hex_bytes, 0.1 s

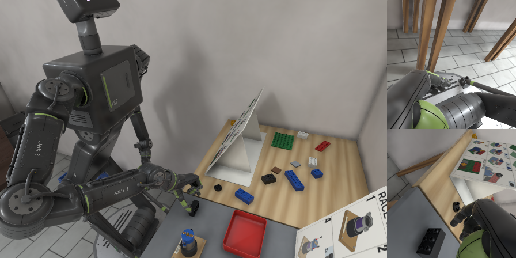R -27 632 551, 42 89 -19, 41 0 91, 40, tips 15 9 125, 15 84 126, 6 43 74, -10 40 66, -22 39 60. L -344 908 927, -56 63 -55, -80 -21 57, 96, tips 15 12 123, 21 -106 124, 4 -106 125, -12 -107 122, -28 -104 102. Base. Camera 1464, -2 53 85, 100 4 0

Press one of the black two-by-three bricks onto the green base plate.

81F7FA84D80080080095C800800800800800800800800800800800800800800800800800800800800800000800800800800800800800800800800800800800800800800800800
